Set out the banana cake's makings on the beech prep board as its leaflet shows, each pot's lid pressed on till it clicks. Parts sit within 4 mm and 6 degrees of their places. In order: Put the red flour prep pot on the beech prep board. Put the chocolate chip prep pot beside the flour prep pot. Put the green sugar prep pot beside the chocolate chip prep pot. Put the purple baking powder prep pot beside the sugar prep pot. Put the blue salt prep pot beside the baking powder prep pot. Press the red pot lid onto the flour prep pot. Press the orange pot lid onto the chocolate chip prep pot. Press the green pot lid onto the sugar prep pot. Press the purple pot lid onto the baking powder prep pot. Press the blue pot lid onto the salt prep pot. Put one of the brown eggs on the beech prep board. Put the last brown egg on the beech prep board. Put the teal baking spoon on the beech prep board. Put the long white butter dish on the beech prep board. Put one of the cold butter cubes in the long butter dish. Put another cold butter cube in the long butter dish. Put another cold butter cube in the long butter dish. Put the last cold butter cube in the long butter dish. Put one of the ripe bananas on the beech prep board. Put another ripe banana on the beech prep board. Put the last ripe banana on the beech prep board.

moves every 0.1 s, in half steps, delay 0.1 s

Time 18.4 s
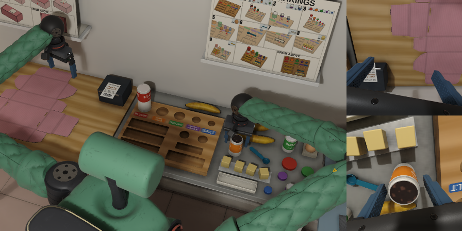C547 R568826516500600500404500529070e636730417 L391782573500600500414500552110e300781504

R501498497500500500460
R501498497500500500490
R501498497500500500490
R500498496502500499490
hold
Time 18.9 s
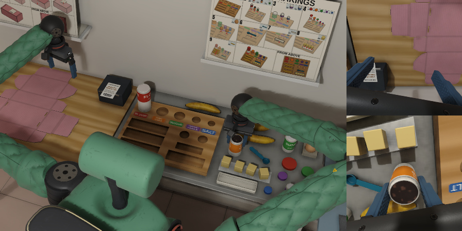C547 R568826516500600500404500529051e636730417 L391782573500600500414500552110e300781504

R501498497
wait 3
R501498497500500500500
hold
hold
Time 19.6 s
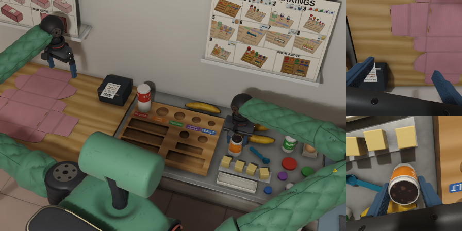C547 R568826516500600500404500529051e636730417 L391782573500600500414500552110e300781504

R499488498
R497476499500498500500
R491462504500494500500
R477454513500488500500e482482522
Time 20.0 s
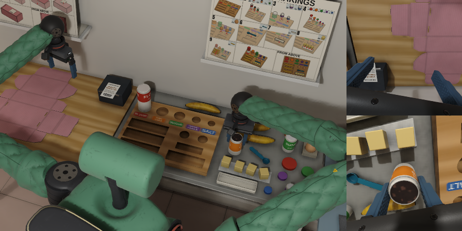C547 R567823516500600500404500528051e636729417 L391782573500600500414500552110e300781504

R455450526502482499500e470476543
R435452540502478499500e462480563
R421462549500478500500e454486580
R415472554500476500500e449490587
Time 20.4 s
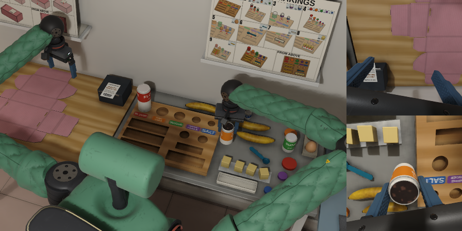C547 R556813523501600500401501514051e630724424 L390782573500600500414500552110e300781504

R412480553502476499500e447494588
R411484554503476501500e444502591
R411490554503474501500e440506591
R411494554502474499500e437510590
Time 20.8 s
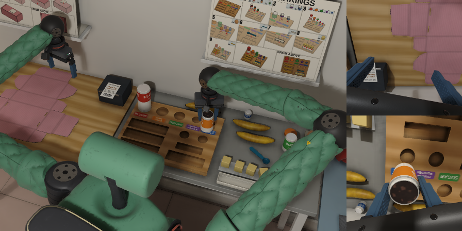C547 R536809536501600501400501495051e619722441 L391782573500600500414500552110e300781504

R410496557500476500500e433514590
R410494557500476500500e429514588
R412496558500476500500e430520585
R411496559501474502500e426524582
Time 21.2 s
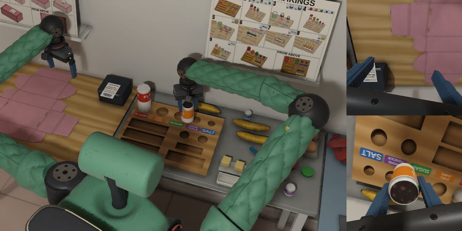C547 R516809549501600500403501476051e604723459 L391782573500600500414500552110e300781504

R418502555501476502500e428530577
R424510554501478502500e429534574
R438520546500482500500
R451530532502488499500
